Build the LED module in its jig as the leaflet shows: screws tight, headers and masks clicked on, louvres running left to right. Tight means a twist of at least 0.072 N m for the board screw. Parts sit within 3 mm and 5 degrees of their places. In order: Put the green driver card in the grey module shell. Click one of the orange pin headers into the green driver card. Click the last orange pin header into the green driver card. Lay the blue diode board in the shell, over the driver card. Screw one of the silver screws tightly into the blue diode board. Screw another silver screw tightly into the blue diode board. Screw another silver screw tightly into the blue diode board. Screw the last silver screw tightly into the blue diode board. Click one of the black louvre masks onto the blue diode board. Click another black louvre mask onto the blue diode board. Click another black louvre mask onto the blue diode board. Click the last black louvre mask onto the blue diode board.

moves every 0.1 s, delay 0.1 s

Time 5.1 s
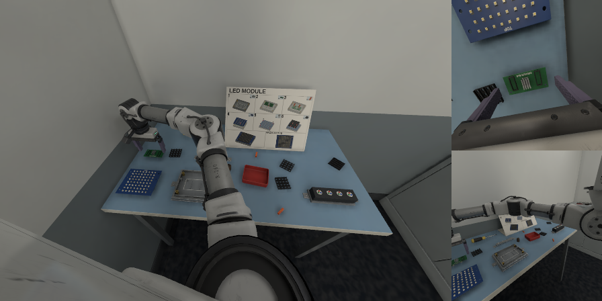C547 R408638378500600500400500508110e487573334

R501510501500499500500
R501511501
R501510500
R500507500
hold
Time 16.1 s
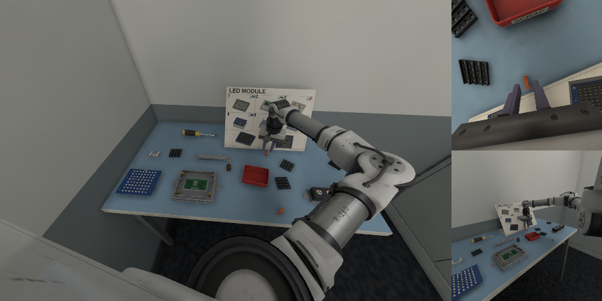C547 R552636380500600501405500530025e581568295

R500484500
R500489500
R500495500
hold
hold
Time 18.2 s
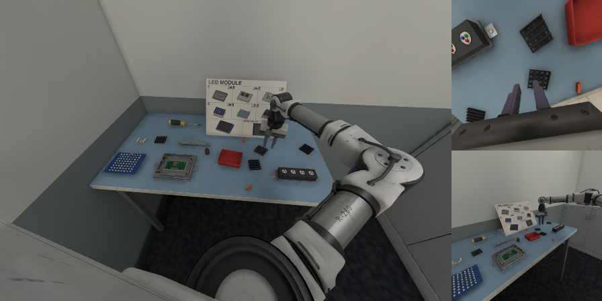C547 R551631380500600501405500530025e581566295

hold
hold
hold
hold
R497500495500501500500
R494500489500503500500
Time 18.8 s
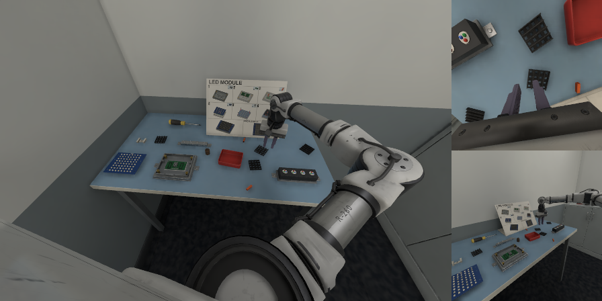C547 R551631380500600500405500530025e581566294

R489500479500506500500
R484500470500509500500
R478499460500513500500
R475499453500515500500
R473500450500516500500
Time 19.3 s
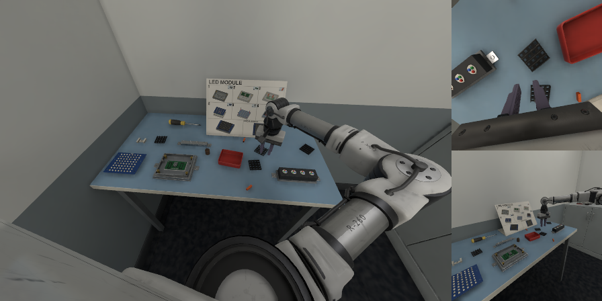C547 R543631364500600501411500546025e587562284

R473500450500516500500
R473500451499515501500
R475502453499515501500
R478506460499513501500
R482511468500511500500
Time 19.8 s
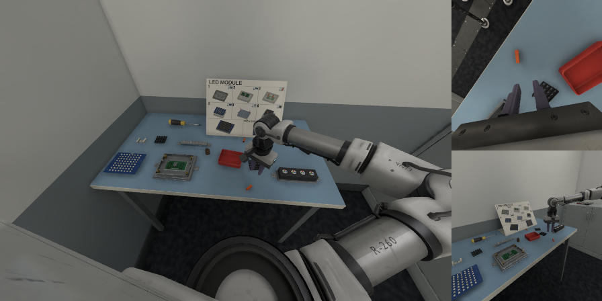C547 R530632338500600501427500569025e590557272

R488516479500509500500
R494519488499506500500
R497516495499503501500
R499510499
R500505500500501500500
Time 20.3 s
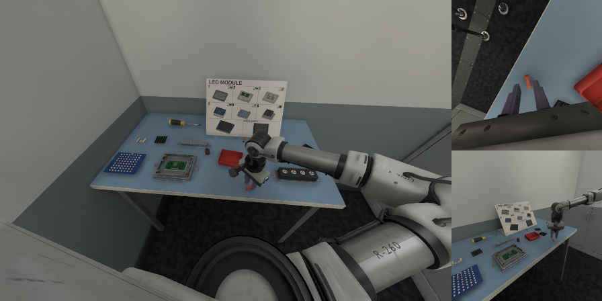C547 R525640330500600500436500577025e591559272

hold
R500500500
hold
hold
R500502501500499500500
R500505502500498500500
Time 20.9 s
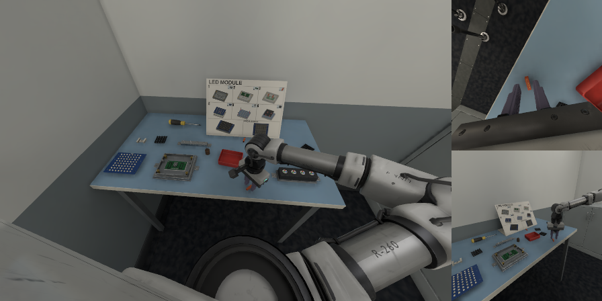C547 R525641330500600500436500577025e591560272

R499506502500498500500
R499505502
R500505501
R500506500
R500506500
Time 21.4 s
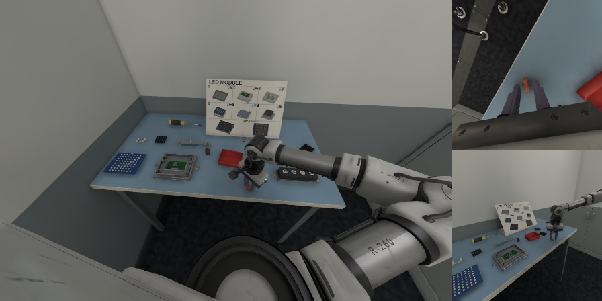C547 R525644330500600500435500576025e591561274

R500505500
R500504500
R500504500
R500500500
hold
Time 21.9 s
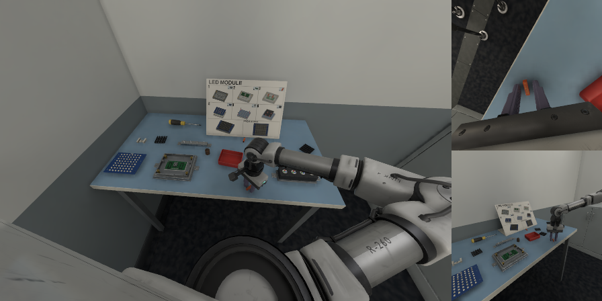C547 R525646330500600500435500576025e591562274

hold
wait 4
R500497500
R500495500500500500474
hold
R500499500
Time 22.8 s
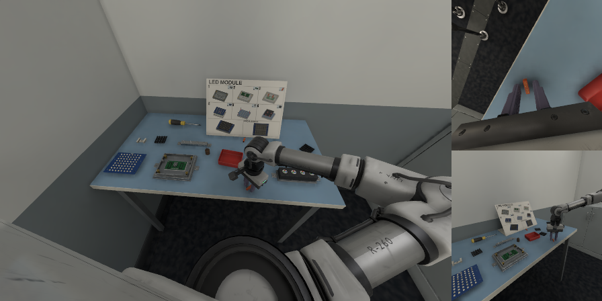C547 R525644330500600500435500576018e591561274

hold
hold
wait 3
R500496500500499500500
R499491500
R498484501500497500500
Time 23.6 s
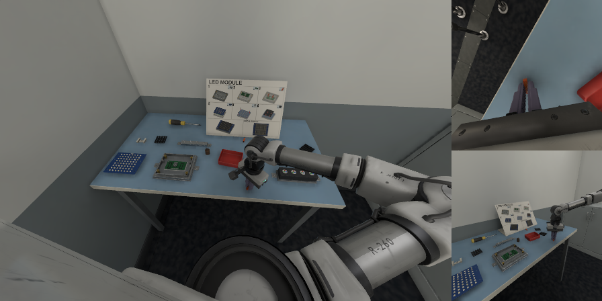C547 R525642330500600500434500575007e591560273

R495478502500495500500
R487475505500493500500
R478476508500491500500
R467482512500489500500
R457490515500488500500
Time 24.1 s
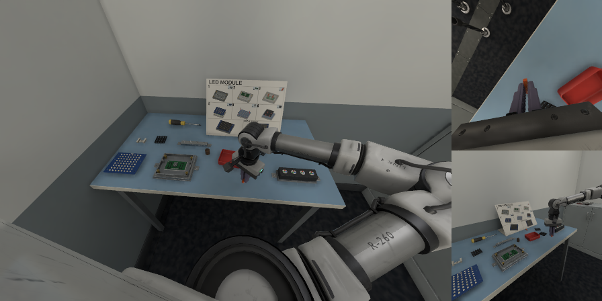C547 R515631334500600500424500565007e586555281

R449496518500486500500
R445499520500485500500
R443500520500485500500
R444500519500486501500
R444500519501486501500
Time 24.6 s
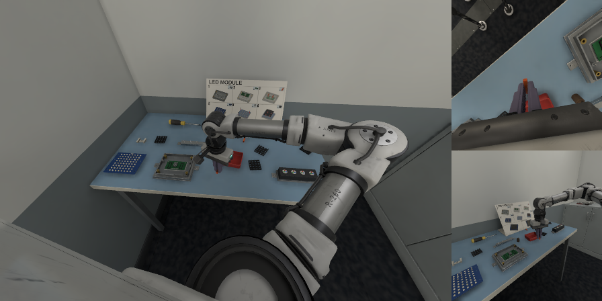C547 R487630344500600500410501543007e568556308

R444500519501485500500
R444500519500485500500
R447501519500486500500
R453504517501487501500
R459507514501489501500
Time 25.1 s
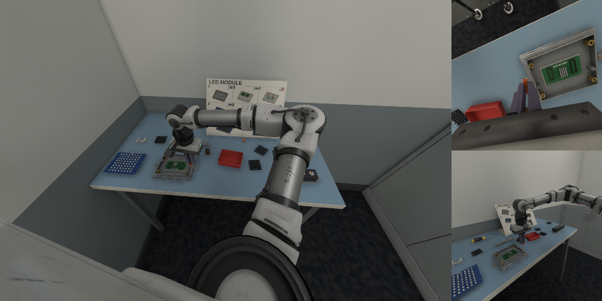C547 R458630353500600500401500517007e543560326

R471512510500492500500
R482516507500494500500
R492514503
R498510501501498501500
hold
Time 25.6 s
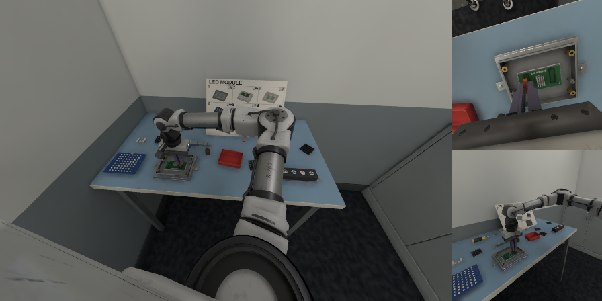C547 R449637357500600500400500507007e534564331

R501501500500500500500
R500500500
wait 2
R499500500
R498501500
R498502500
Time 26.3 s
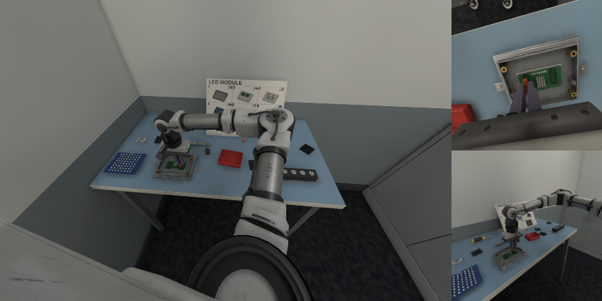C547 R448637357500600500400500507007e534565331

R500503500
R500504500
R500505500
R500504500
R500504500
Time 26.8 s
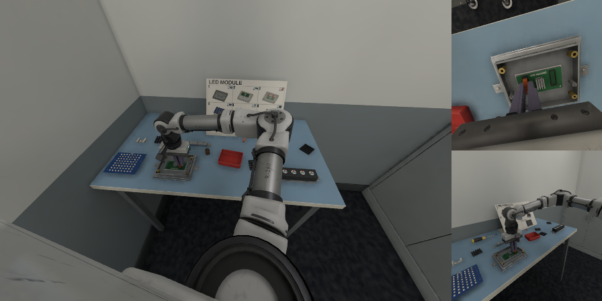C547 R448639357500600500400500507007e534566331

R500503500
R500502500
R500501500
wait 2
R500504500
R500507500
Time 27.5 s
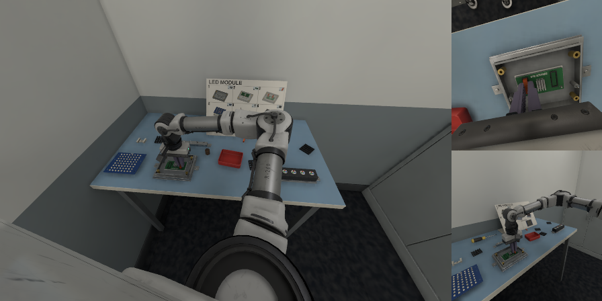C547 R448640357500600501400500507007e534566331

R500509500
R500511500
R500511500
hold
R500507500
R500504500
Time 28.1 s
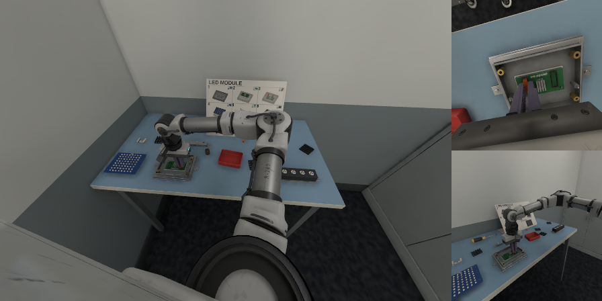C547 R448641357500600501400500507007e533567332

R500502500
R500500500
hold
hold
R500500500500500500510
R500500500500500500508
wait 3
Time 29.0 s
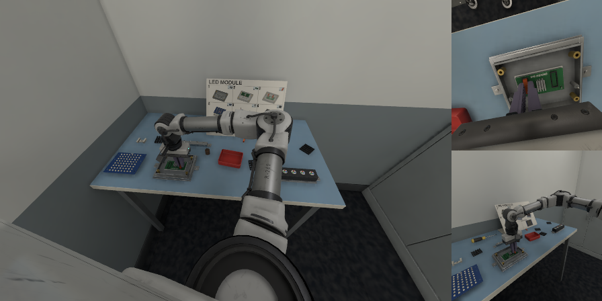C547 R448641357500600500400500507014e534566331

hold
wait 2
R500494500
R501487500
R505482503
R511481507500501500511
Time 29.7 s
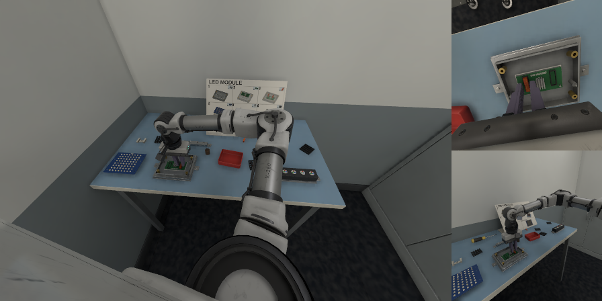C547 R448637357500600500400500507015e535564331

R523485514500503500500
R535490521500503500500
R545495528500504500500
R551499531500504499500
R553501532499504499500
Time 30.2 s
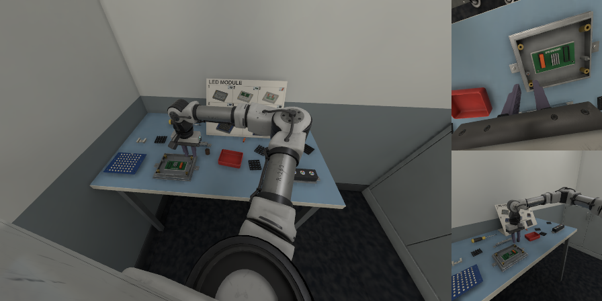C547 R465631368500600501401500513026e546562325

R553500532499504500500
R552500532500505500500
R552500532501505500500
R552501532500504500500
R552500531500504499500
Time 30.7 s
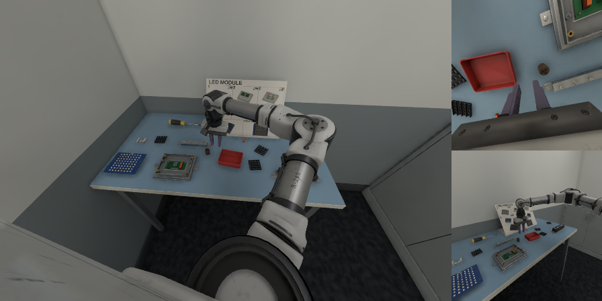C547 R493631385500600500402500521026e556565320

R552500531500504499500
R550501531501504500500
R545506528501504500500
R538511523500504499500
R526516516
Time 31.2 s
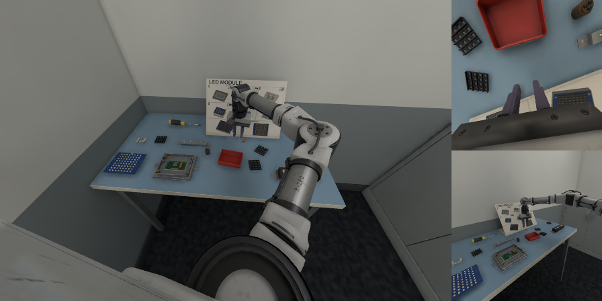C547 R519633402500600500404500528026e557569320

R515520509500502500500
R506517504
R501512502
hold
R500502500
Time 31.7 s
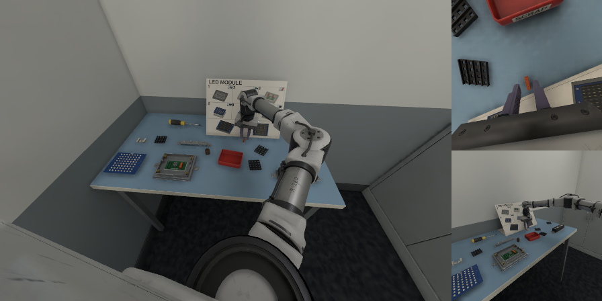C547 R525641405500600499405500530026e556573321

hold
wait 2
R500502501
R500504502501501500500
R499506501
R500506500
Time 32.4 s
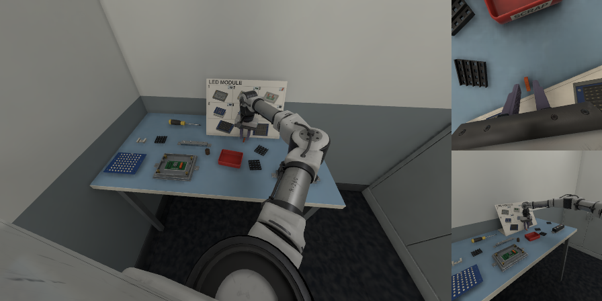C547 R525642406500600500405500531026e556574321

R500506500
R500506500
R499506500
R500505500
R500503500
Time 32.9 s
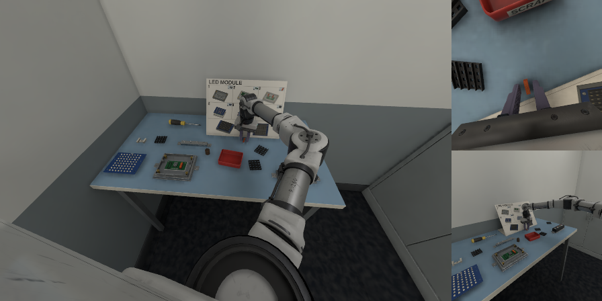C547 R525645406500600500405500531026e556575321

R500503500
R500504500
R500500500
hold
hold
hold
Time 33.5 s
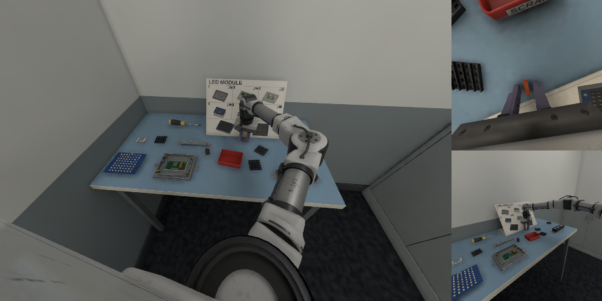C547 R525645406500600500405500531026e556575321

hold
hold
R500498500
R500495500500500499474
hold
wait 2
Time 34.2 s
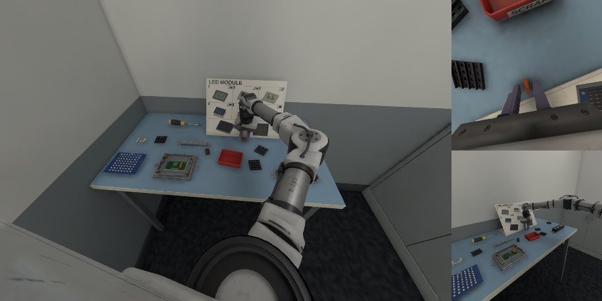C547 R525644406501600501405501531017e556575321

hold
hold
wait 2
R500496500
R499491500
R498483499
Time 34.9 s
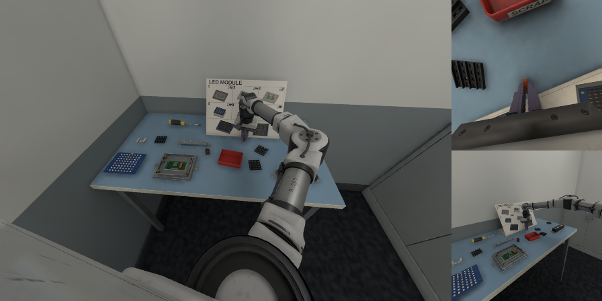C547 R525642406501600500405501531007e556574321

R495477498500499501500
R486473493500498501500
R476475488499497500500
R463482482500497500500
R454491477500497500500
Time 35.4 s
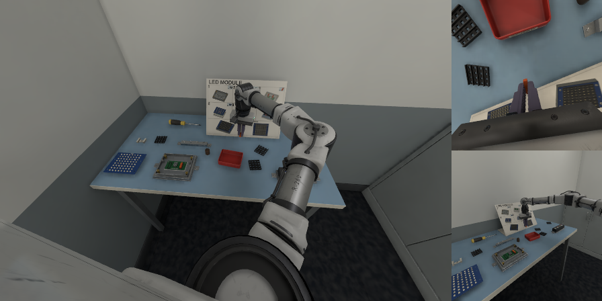C547 R515630401500600500404500528007e556567320

R448496473500496500500
R444499472499496500500
R443500472499496500500
R443500472500496501500
R443500471500496501500
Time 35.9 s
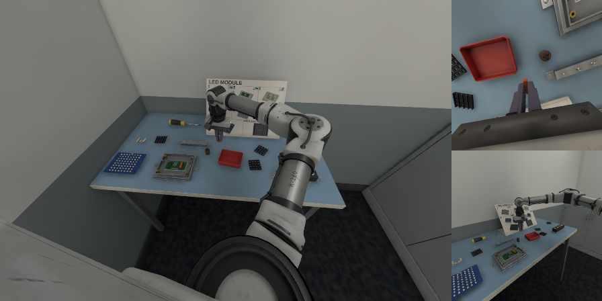C547 R485629385500600500402500521007e551564323

R444500471500496500500
R443500471499496500500
R443500472499496501500
R444500472500496501500
R445501472500496500500
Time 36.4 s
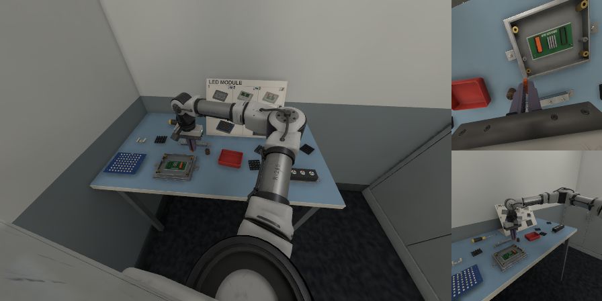C547 R455629369500600500401500513007e536563330

R449503474500496500500
R456506477500497501500
R468511483500498501500
R479516489500498500500
R489515495
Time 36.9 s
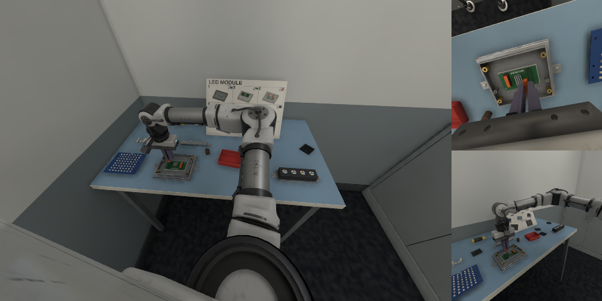C547 R435634358500600500400500508007e521565334

R496511498
R500506500
hold
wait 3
R501500500
R502501499
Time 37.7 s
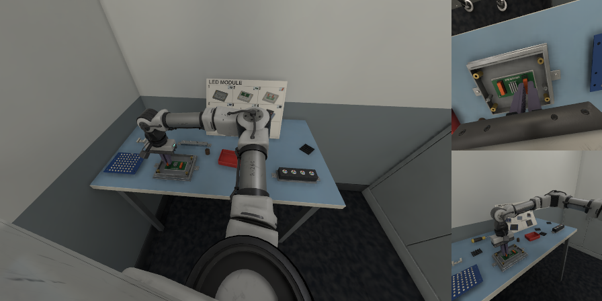C547 R434637358500600500400500508007e520566334

R501503500
R500504500
R500505500
R500505500
R500505500
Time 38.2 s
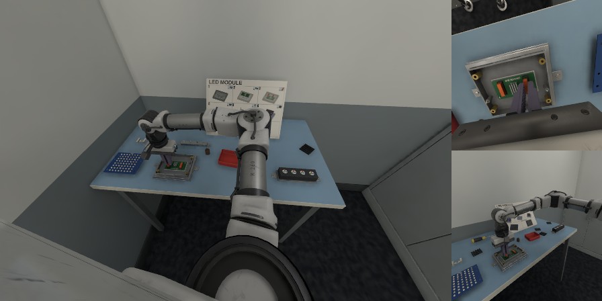C547 R434639358500600500400500508007e521567334

R500504500
R500504500
R500500500
hold
hold
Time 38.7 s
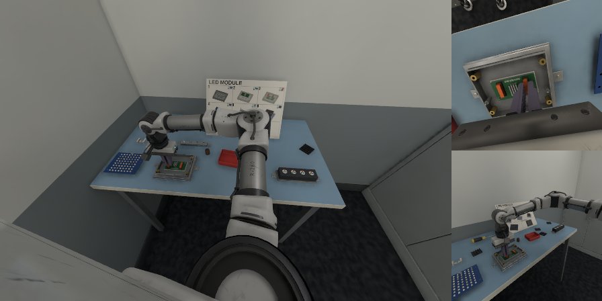C547 R434640358500600500400500508007e520567334

hold
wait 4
R500499499
hold
R500500499
R500502500
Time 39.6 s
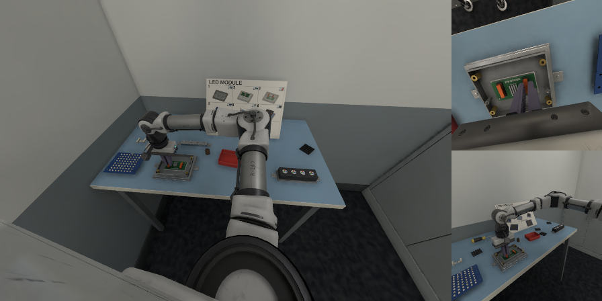C547 R434639357500600500400500508007e521567334

R500504500
R500504500
R500504500
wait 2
R500505500
R500507500
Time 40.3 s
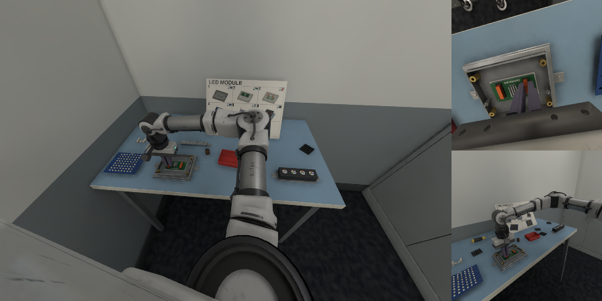C547 R434640357500600500400500508007e520568335

R500509500
R500511500
hold
hold
R500508500
R500504500
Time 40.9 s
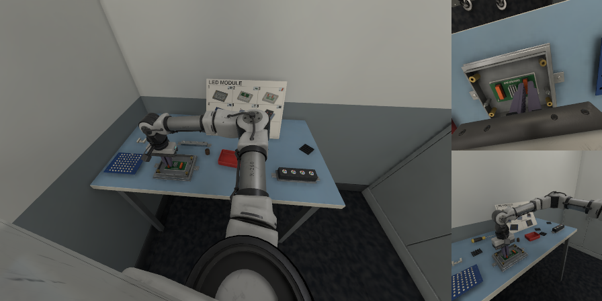C547 R434641358500600500400500508007e520568335

R500502500
R500501500
hold
hold
R500500500500500500510
R500500500500500500508
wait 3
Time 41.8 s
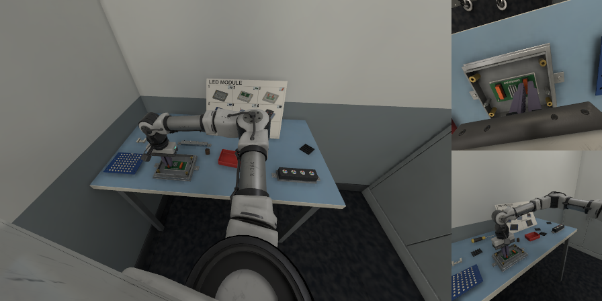C547 R434641357500600500400500508015e520568334

hold
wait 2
R500494500500499500500
R499487500500498499500
R495481498500493495500
R488481495500487490494
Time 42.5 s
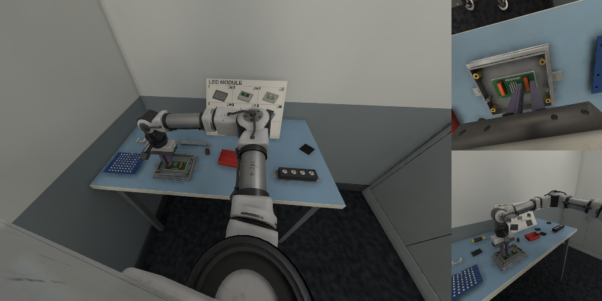C547 R433636357503600500400503503015e518565334

R478486492501479485500
R470491489502474482500
R465495488504472480500
R464497490507472480500
R463497491509471481500
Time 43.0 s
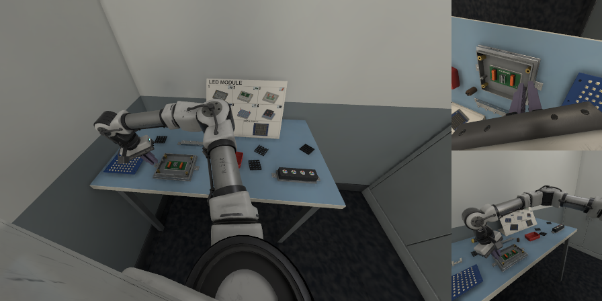C547 R418631352532593515415536460007e487560332

R463497492511471482500
R461497492513471484500
R460497492515472486500
R459497492517472487500
R458498492518471489500
